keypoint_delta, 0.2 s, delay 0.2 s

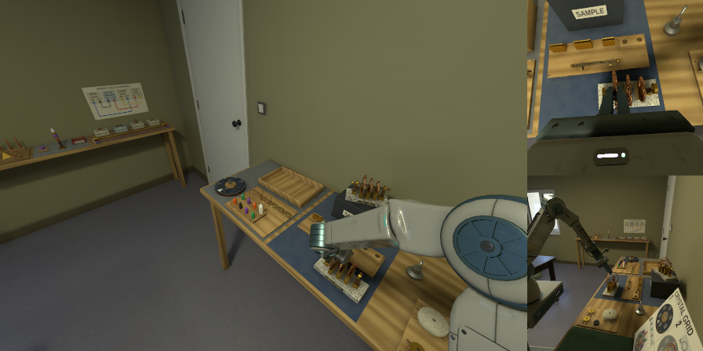R 255 591 450, 45 79 42, 67 2 -74, 6. Base. Camera 728, 0 53 85, 100 0 0

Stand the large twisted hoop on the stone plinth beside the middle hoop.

R499516500504500496496500504 B500500500
